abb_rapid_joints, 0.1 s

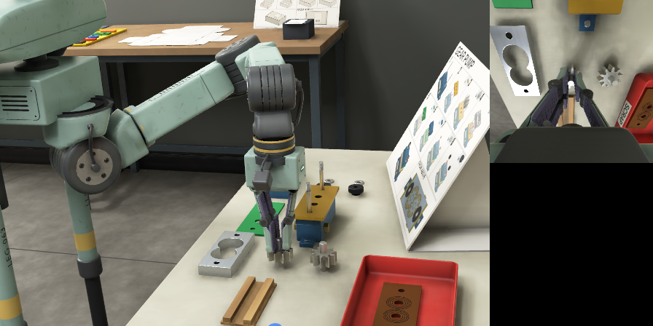R joints -48 110 76 116 66 93 19, 625 -101 912, 0 0 -100, 100 0 0, 9. Torso joints 574. Base. Camera 920 -1076 1406, -31 89 -34, 95 31 -7
MoveAbsJ [-48.0,109.7,75.9,115.5,66.2,93.5,19.1], vmax, fine, tool0;
g_MoveTo 9.3;
Set_torso [574.0];
Set_base [0.0,0.0,0.0];

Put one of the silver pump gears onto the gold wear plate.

MoveAbsJ [-47.9,111.9,72.6,112.7,63.1,96.3,20.1], vmax, fine, tool0;
g_MoveTo 0.0;
Set_base [-0.1,0.0,0.0];
